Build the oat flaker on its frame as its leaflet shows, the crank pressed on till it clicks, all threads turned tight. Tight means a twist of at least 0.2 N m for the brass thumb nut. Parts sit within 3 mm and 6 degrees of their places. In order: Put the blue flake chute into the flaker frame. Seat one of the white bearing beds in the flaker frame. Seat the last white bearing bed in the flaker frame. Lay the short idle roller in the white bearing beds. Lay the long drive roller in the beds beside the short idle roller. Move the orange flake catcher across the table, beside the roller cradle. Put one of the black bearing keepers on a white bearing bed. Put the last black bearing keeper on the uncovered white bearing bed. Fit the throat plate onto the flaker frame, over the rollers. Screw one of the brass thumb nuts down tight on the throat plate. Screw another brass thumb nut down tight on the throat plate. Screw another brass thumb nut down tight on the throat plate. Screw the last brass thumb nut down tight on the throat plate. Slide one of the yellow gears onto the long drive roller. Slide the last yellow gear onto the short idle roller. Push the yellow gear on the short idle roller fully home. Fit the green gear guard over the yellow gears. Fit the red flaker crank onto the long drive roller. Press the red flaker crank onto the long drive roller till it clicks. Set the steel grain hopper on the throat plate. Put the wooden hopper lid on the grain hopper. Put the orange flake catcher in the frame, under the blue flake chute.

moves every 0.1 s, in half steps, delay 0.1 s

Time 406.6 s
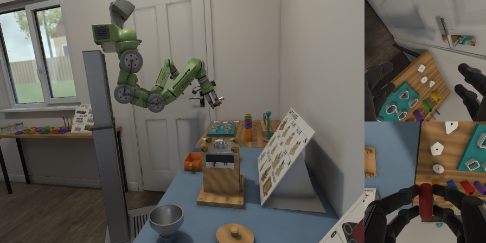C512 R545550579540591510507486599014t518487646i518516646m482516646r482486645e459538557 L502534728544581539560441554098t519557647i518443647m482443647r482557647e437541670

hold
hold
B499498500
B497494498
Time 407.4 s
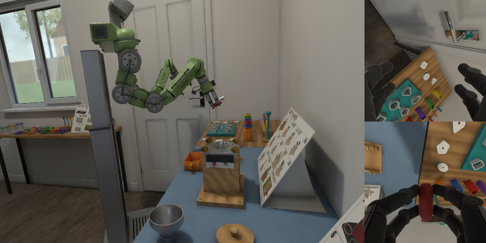C512 R544550572541591509507487599014t518487646i518516646m482516646r482486645e458538551 L503535721544581538561442554098t519557647i518443647m482443647r482557647e437541664

B482457487
B480452486
B477447485
B475442484
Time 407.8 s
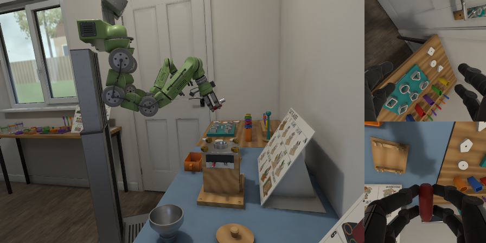C512 R540550546541591508511486598014t518487646i518516646m482516646r482486645e453538530 L504534697546581537563441551098t519557647i518443647m482443647r482557647e436541644

B473438483
B472435481
B471433480
B471432480
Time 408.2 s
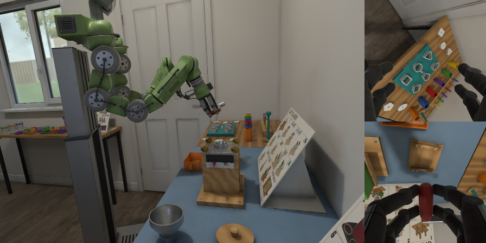C512 R532550511542591506516486598014t518487646i518516646m482516646r482486645e445538501 L504534664547581534566441548098t519557647i518443647m482443647r482557647e434541616

Ri500451463m500452463r500546465 B471432481
B471432481
B471433481
B472436481
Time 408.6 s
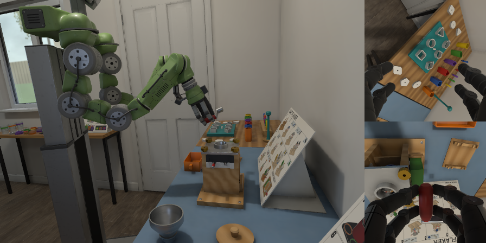C512 R522550473542591503522486597014t518487646i518516646m482516645r482486645e435538468 L503534627549581532568441544098t519557647i518443647m482443647r482557647e430541584

B474439482
B476442483
B478446485
B480452486
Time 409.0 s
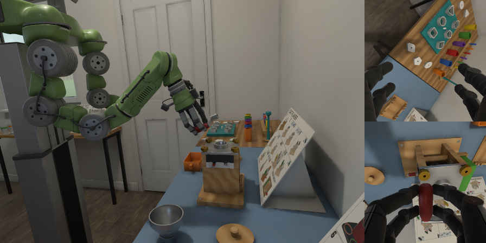C512 R511550440542591501527486595014t518487646i518516646m482516645r482486645e424538439 L500534595551581529570441540098t519557647i518443647m482443647r482557647e425541554

B482458488
B485465490
B488471492
B491479494
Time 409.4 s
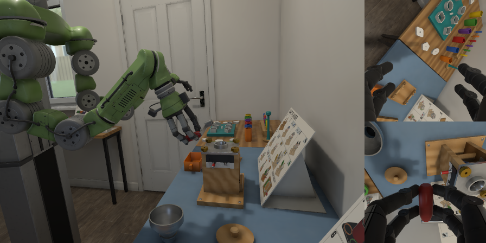C512 R503550418542591500530486594014t518487646i518516646m482516645r482486645e415538419 L497534573552581528572441538098t519557647i518443647m482443647r482557647e420541534

B494486496
hold
hold
hold
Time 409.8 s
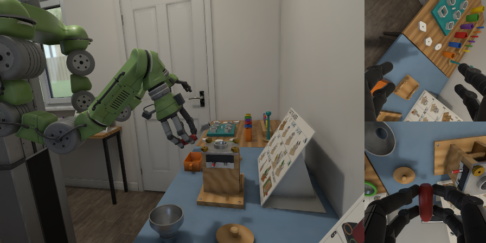C512 R500550412542591500531486594014t518487646i518516646m482516645r482486645e412538412 L496534567552581527572441537098t519557647i518443647m482443647r482557647e418541527

R503502503496494501500 B500500500
R505506497495486503500
R514516492489474507500
R527526491484460510500
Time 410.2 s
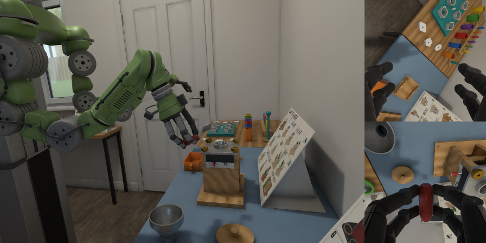C512 R502551413540591500524490596014t518487646i518516646m482516645r482486645e412538412 L496535568552581527572441537098t519557647i518443647m482443647r482557647e418541527

R537536492479448516500
R544538493477438516500
R546540494480434518500
R545542492482432517500
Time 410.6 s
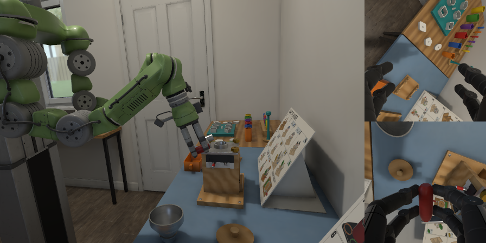C512 R510559411530596500486505599014t518487646i518516646m482516645r482486645e421534412 L496534568552581527572441537098t519557647i518443647m482443647r482557647e418541527

R545542492484432517500
R545544490486430516500
R545542492488430516500
R545542492490430515500
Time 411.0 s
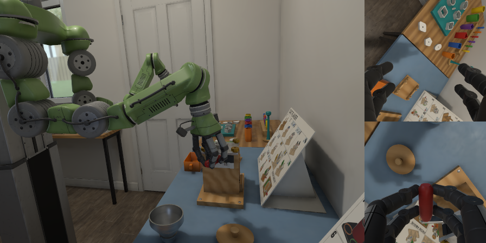C512 R519568410516599500440510579014t518487646i518516646m482516645r482486645e433528411 L496534568552581527572441537098t519557647i518443647m482443647r482557647e418541527

R545542492492430517500
R546542494494432516500
R540536502497442513500
R533528514500456508500
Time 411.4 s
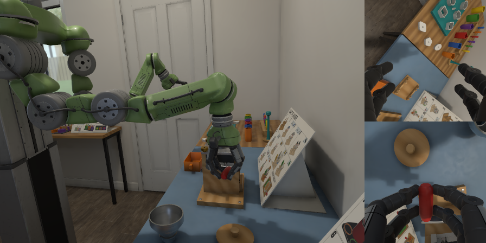C512 R529578409503600500409502541014t518487646i518516646m482516645r482486645e448520411 L496534568552581527572441537098t519557647i518443647m482443647r482557647e418541527

R520518522501476502500
R508508523
R500502515
hold
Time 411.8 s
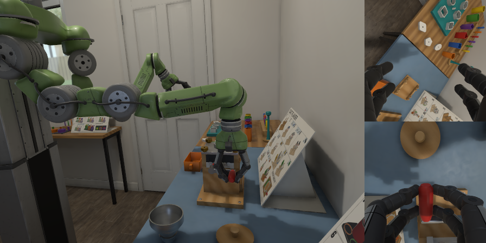C512 R533581413500600500404500527014t518487646i518516646m482516645r482486645e455516412 L496534568552581527572441537098t519557647i518443647m482443647r482557647e418541527

hold
R498500499500500500500
hold
hold
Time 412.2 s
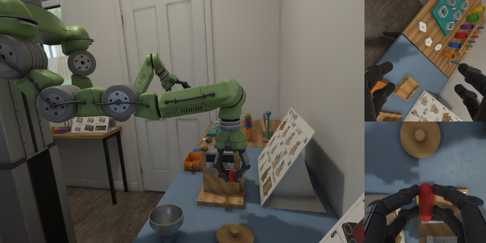C512 R533581413500600500404500527014t518487646i518516646m482516645r482486645e455516413 L496534568552581527572441537098t519557647i518443647m482443647r482557647e418541527

hold
R498498501
R499498502501498502500
R499500502t500534478i500451462m500452462r500546466
R502500506
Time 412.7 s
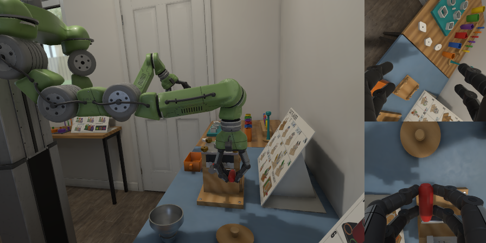C512 R533582413500600500404500526014t518487646i518516646m482516645r482486645e456516413 L496534568552581527572441537098t519557647i518443647m482443647r482557647e418541527

R500500508502498499500
R501498510
R498498509
R499496504500500500500
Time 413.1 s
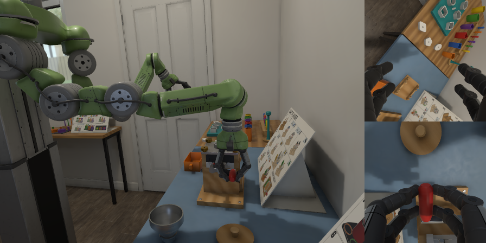C512 R534582415499600500403499525014t518486646i518516645m482515645r482486645e457515413 L496534568552581527572441537098t519557647i518443647m482443647r482557647e418541527

hold
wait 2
R496498499
R496498501
R497498503
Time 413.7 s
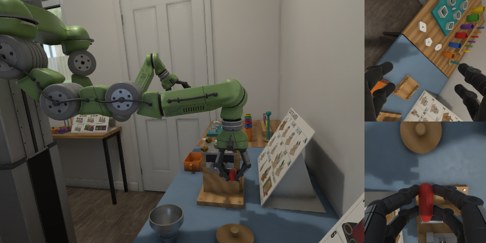C512 R534582416499600500403499525014t518486646i518516645m482515645r482486645e457515414 L496534568552581527572441537098t519557647i518443647m482443647r482557647e418541527

R500498508
R502498514500502500500
R502496514
R499496511
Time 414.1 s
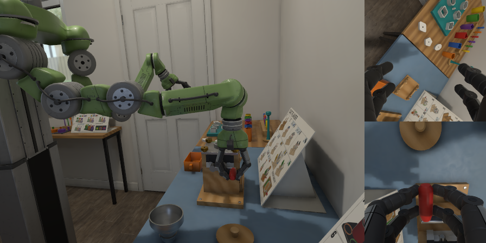C512 R535582418499600500403499526014t518486646i518516645m482515645r482486645e458514415 L496534568552581527572441537098t519557647i518443647m482443647r482557647e418541527

R498498507t500519491i500471485m500471485r500527487
Rt500501500i500499500m500499500r500501500
R496502501t500499500i500501500m500500501r500500501
R496510499i500499500m500499500r500501500
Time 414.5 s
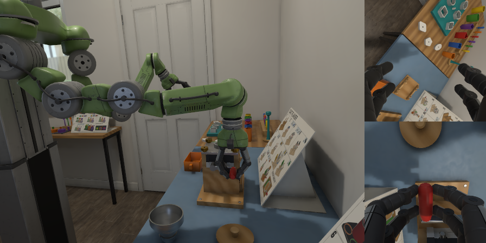C512 R535582419499600500403499526017t518484646i518517646m482517646r482484646e458514415 L496534568552581527572441537098t519557647i518443647m482443647r482557647e418541527

R494520500t500502499i500498499
R492528500m500498499
R486534502m500498499r500503499
R480538503t500503499i500498500m500498499r500503498
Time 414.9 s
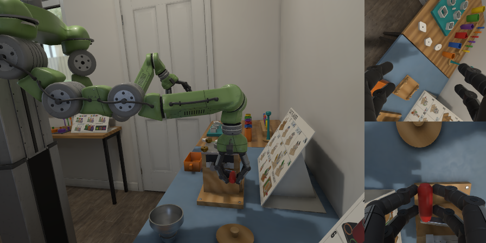C512 R534587419499600500403499526019t518483646i518517646m482517646r482483647e458516415 L496534568552581527572441537098t519557647i518443647m482443647r482557647e418541527

R473538507t500504499m500497499r500504498
R467536509t500504499i500498500
R463530510
R461524510t500504498m500499500r500504498
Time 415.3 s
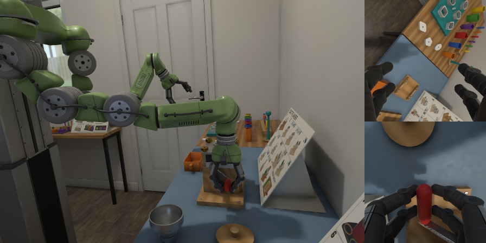C512 R529595420499600500403499526016t518485646i518516646m482515645r482484646e453523416 L496534568552581527572441537098t519557647i518443647m482443647r482557647e418541527

R459516511r500505498
R461508510
R469500508r500506498
R477496508t500505498
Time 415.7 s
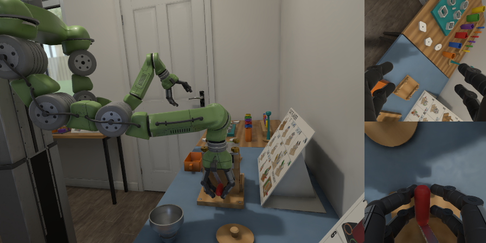C512 R522600422499600500403499526016t518484646i518515646m482515645r482484646e446530416 L496534568552581527572441537098t519557647i518443647m482443647r482557647e418541527

R485492506
Rt500506497r500507497
hold
Rr500506498
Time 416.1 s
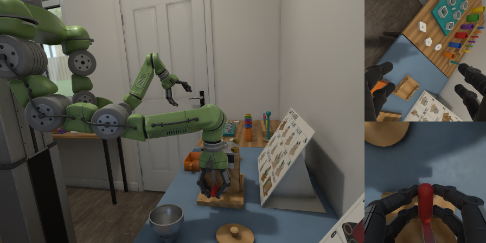C512 R519600423499600500403499526014t518486645i518516646m482516646r482485646e443532417 L496534568552581527572441537098t519557647i518443647m482443647r482557647e418541527

hold
Rt500497500i500505500m500506500r500499499
Rt500494500i500507500m500508500r500496499
Rt500492500i500507500m500508500r500494499
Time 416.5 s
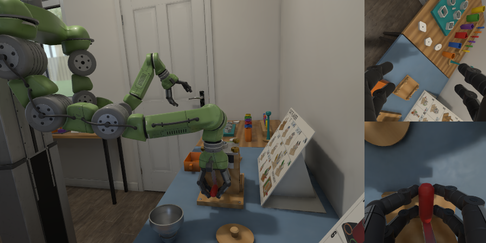C512 R520600423499600500403499526018t518485645i518519646m482519646r482484646e443531417 L496534568552581527572441537098t519557647i518443647m482443647r482557647e418541527

Rt500494501m500505500r500494500
Ri500501500m500501500r500495501
hold
Rt500499501r500498501
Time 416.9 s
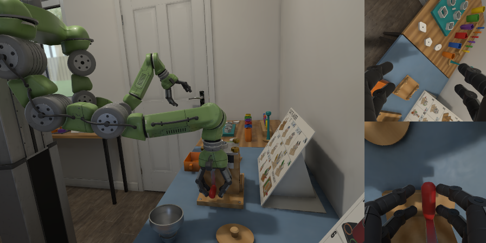C512 R520599423499600500403499526030t518478646i518524646m482524646r482478646e443531417 L496534568552581527572441537098t519557647i518443647m482443647r482557647e418541527

Rm500499501
R496496499
R494490500
R491480498m500499500
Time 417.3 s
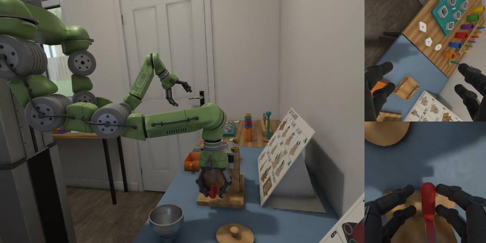C512 R519599423499600500403499526031t518477647i518524646m482524647r482477646e443531417 L496534568552581527572441537098t519557647i518443647m482443647r482557647e418541527

R489470499499500498500
R489464499t500505500i500496500m500494499r500504500
R492466500m500494500
R496466499500502500500t500505500i500496500r500504500
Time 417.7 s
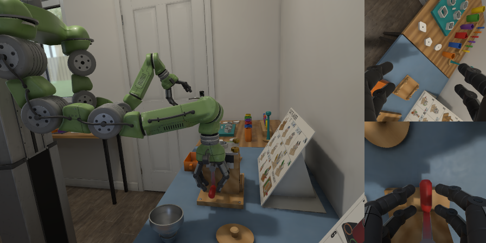C512 R518593423500600500403500526027t518479647i518522646m482521647r482479646e441531417 L496534568552581527572441537098t519557647i518443647m482443647r482557647e418541527

R498466501t500505500i500496500m500495500r500504500
R499468502t500505500i500496500m500495500r500504500
R499470502t500505500i500496500m500495500r500504500
R498472501t500505500i500496500m500495500r500504500
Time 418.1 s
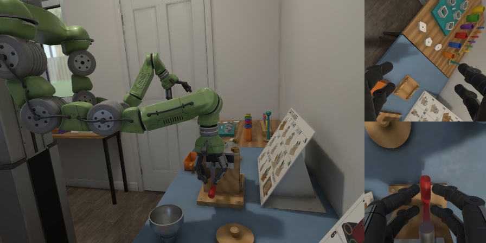C512 R518587424500600500404500527016t518486647i518517646m482515647r482483646e440529417 L496534568552581527572441537098t519557647i518443647m482443647r482557647e418541527

R498474501t500505500i500496500m500495500r500504500
R498480501t500505500i500496500m500495500r500504500
R498486501t500505500i500496500m500495500r500504500
R498492499t500505500i500496500m500494500r500504500
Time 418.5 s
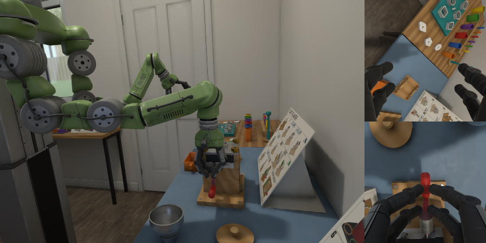C512 R518582424500600500404500527005t518492647i518513646m482509647r482488646e441526417 L496534568552581527572441537098t519557647i518443647m482443647r482557647e418541527

Ri500496500r500504500
Ri500496500r500504500
Ri500495500r500505500
Ri500495500r500505500
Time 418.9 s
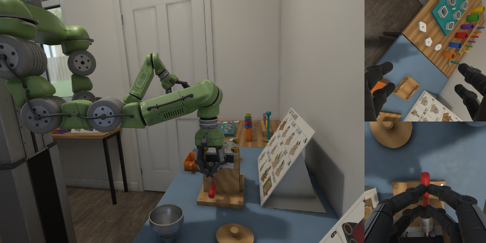C512 R518581424500600500404500527000t518495647i518509647m482505647r482491647e441526417 L496534568552581527572441537098t519557647i518443647m482443647r482557647e418541527

Rt500505498i500494498m500493497r500506498
Rt500505498m500493497
R497498497t500504498m500494497
Ri500496498
Rm500494497
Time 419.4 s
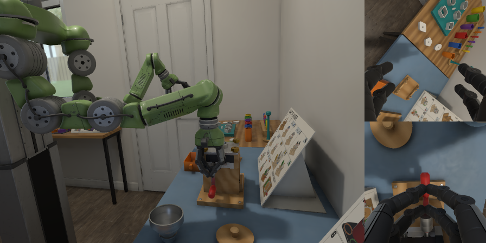C512 R518581424500600500404500527000t518496647i518508647m482505647r482493647e441526417 L496534568552581527572441537098t519557647i518443647m482443647r482557647e418541527

Rt500504498i500495497
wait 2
R499500502i500495498
R500500506
R501498512
R502498514t500503498m500495497r500504497
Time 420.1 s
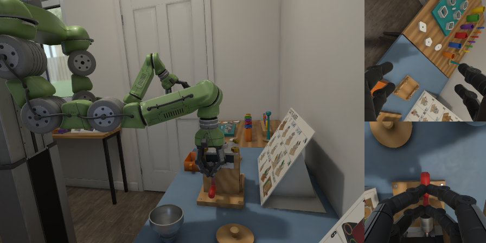C512 R518581425500600500404500527000t518496646i518508646m482505647r482493647e441526417 L496534568552581527572441537098t519557647i518443647m482443647r482557647e418541527

R500500515i500495498
R501498518
R501498520t500503499
R502498522
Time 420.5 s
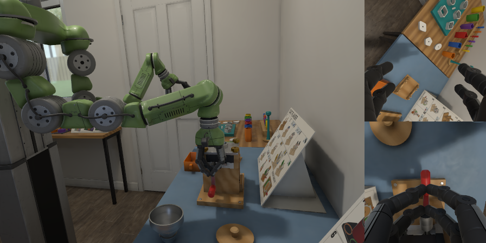C512 R518582426500600500404500527000t518496646i518508646m482505646r482492646e442526418 L496534567552581527572441537098t519557647i518443647m482443647r482557647e418541527

R502498524i500496498
R502498524m500496498
hold
Rt500502499r500503499
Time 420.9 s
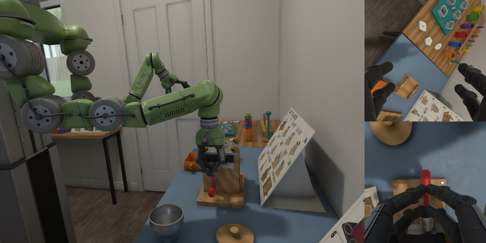C512 R519582426500600499404500527000t518496646i518508646m482505646r482493646e442525419 L496534567552581527572441537098t519557647i518443647m482443647r482557647e418541527

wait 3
R499496521
R498496515
R498498509
R496498501m500497499r500502499
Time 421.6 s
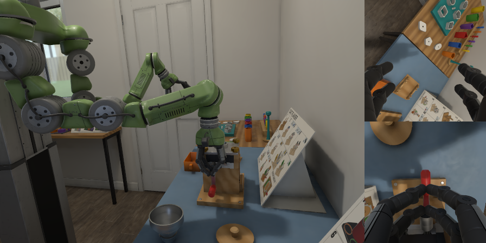C512 R519582426500600499404500527000t518495646i518508646m482505646r482493646e442526419 L496534567552581527572441537098t519557647i518443647m482443647r482557647e418541528

R493496496
R492498492t500496500i500502500m500503500r500496500
R494498491t500485501i500512501m500515501r500487501
R496498491t500479500i500518501m500523501r500481501
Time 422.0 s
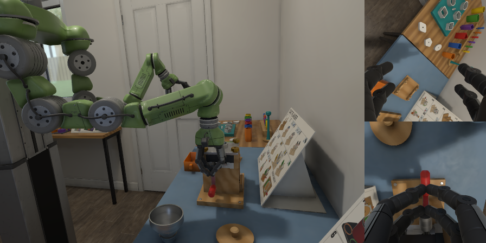C512 R518581426500600500404500527000t518495646i518509646m482505646r482491646e441526418 L496534569552581527572441537098t519557647i518443647m482443647r482557647e418541528

Rt500482500i500516501r500483501
Ri500510500r500490500
Rt500497500m500504500
Ri500501500r500499500
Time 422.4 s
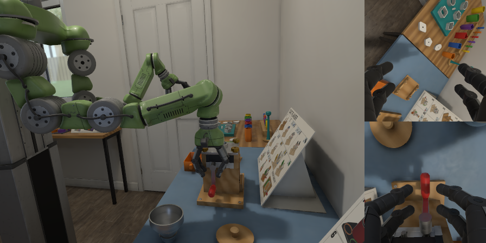C512 R518581424500600500404500527036t518474647i518526647m482527647r482473647e441526417 L496534568552581527572441537098t519557647i518443647m482443647r482557647e418541527

R498498501m500499500r500501500
R500498506
R501500512t500501500
R502500516m500499500r500501500
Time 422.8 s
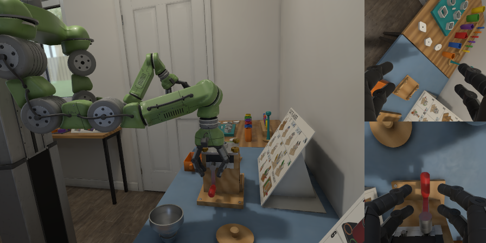C512 R518581425500600500404500527038t518473647i518527647m482527647r482473647e441526417 L496534568552581527572441537098t519557647i518443647m482443647r482557647e418541527

R503498518
R503498518
R502498516
R501498510
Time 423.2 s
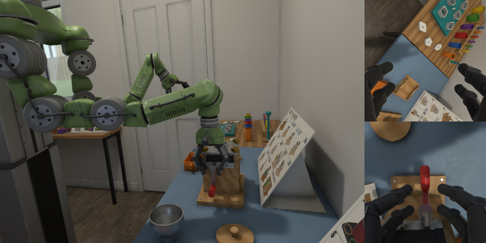C512 R519582429500600500404500527037t518474647i518527647m482526647r482474647e442526419 L496534568552581527572441537098t519557647i518443647m482443647r482557647e418541527

R500498506
hold
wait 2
Rt500506500i500493500m500493500r500506500
Rt500511500i500489500m500489500r500511500
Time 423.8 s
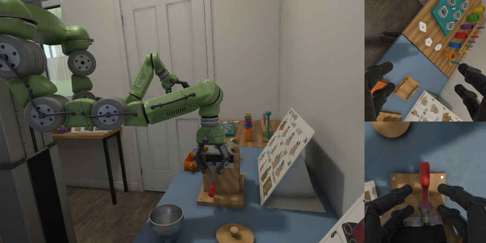C512 R519581430500600500404500527037t518474647i518527647m482526647r482474647e443525420 L496534568552581527572441537098t519557647i518443647m482443647r482557647e418541527

Rt500510497i500485495m500485495r500515496
Rt500501500i500498500m500498500r500502500
Rt500501500i500499500m500498500r500502500
Rt500514495i500481493m500478491r500523491
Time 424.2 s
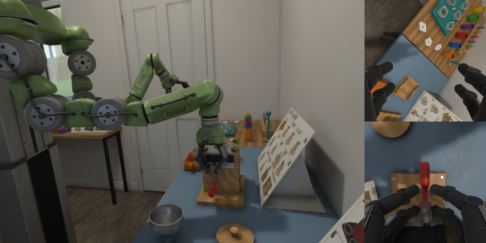C512 R519582430500600500404500527015t518484645i518514645m482517646r482482646e443525420 L496534568552581527572441537098t519557647i518443647m482443647r482557647e418541527

Rt500529484i500461476m500459475r500541475
Rt500532479i500456466m500452464r500548464
Rt500492505i500512506m500500501r500501501
Rt500490505i500513506
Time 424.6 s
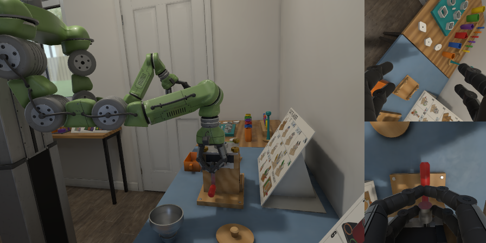C512 R519582430500600500404500527000t518494642i518503641m482515645r482485646e443526420 L496534568552581527572441537098t519557647i518443647m482443647r482557647e418541527

Rt500490504i500514506
Ri500508502
Rt500499500
Rm500497499r500504499
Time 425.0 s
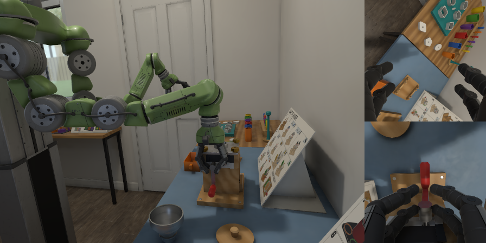C512 R519581430500600500404500527016t518484646i518516647m482517647r482482648e443525420 L496534568552581527572441537098t519557647i518443647m482443647r482557647e418541527

hold
Rr500504498
R497498497t500501500i500499500m500496499r500505498
R497498495
R496498493r500505498
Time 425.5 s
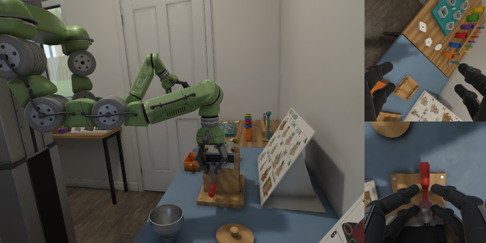C512 R519581430500600500404500527016t518484646i518516646m482517647r482483647e443525420 L496534568552581527572441537098t519557647i518443647m482443647r482557647e418541527

R496498493m500495498r500506498
R496498493
R496498493m500494498r500506498
hold
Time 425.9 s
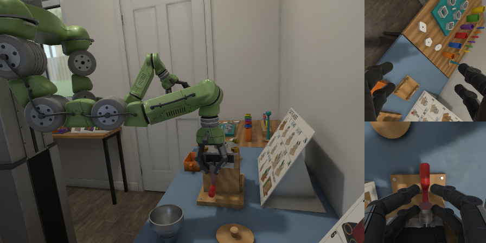C512 R519581429500600500404500527015t518485646i518515646m482517647r482483647e443526419 L496535568552581527572441537098t519557647i518443647m482443647r482557647e418541527

Rm500494498r500507498
R497498497
Rm500493497
Rr500507497
Rt500494500i500506500m500499498r500501497
Rt500493500i500507500m500501498r500499497
Ri500506500m500502498r500498498
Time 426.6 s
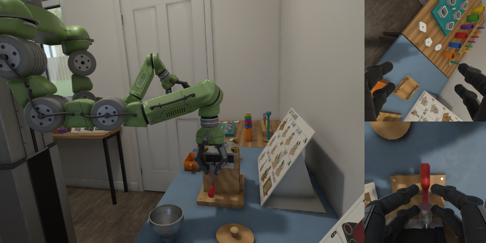C512 R519582429500600500404500527020t518482646i518518646m482517646r482483646e442526419 L496534568552581527572441537098t519557647i518443647m482443647r482557647e418541527

Rm500502499r500498499
R498498501t500496500i500504500m500505500r500495500
R499498504t500497500m500506501r500494501
R500494506r500495502
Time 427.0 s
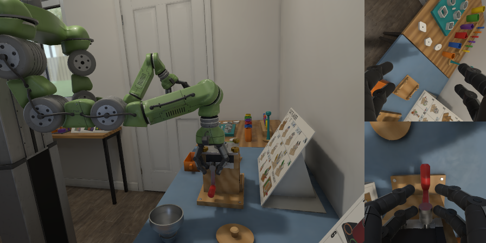C512 R519581429500600500404500527031t518476646i518523646m482521645r482479645e442526419 L496534568552581527572441537098t519557647i518443647m482443647r482557647e418541527

R499484502m500503501
R497468495
R495452489
R493448487
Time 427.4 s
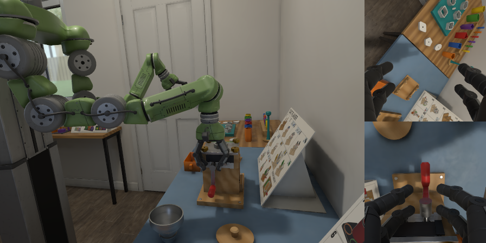C512 R519577429500600500404500527034t518475646i518525647m482525646r482475646e443524419 L496534568552581527572441537098t519557647i518443647m482443647r482557647e418541527

R495454489
R496470493
R499484496
hold
